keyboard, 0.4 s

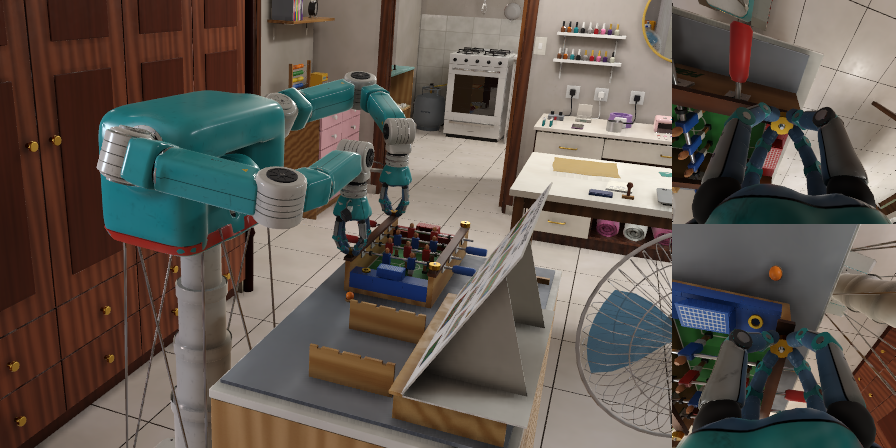R 58 569 1459, 1 100 -1, -56 1 83, 17, tips 0 -17 122, 13 0 122, 0 14 122, -18 0 123. L 176 569 1749, 0 100 2, -61 -1 79, 17, tips 0 13 122, 15 0 122, 0 -18 123, -15 0 123. Base. Camera 675, 1 33 94, 100 -4 0

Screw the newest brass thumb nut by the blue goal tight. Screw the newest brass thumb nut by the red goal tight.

R> a1 e15 x15 index 1 0 2 ring 0 0 -1 L> x15
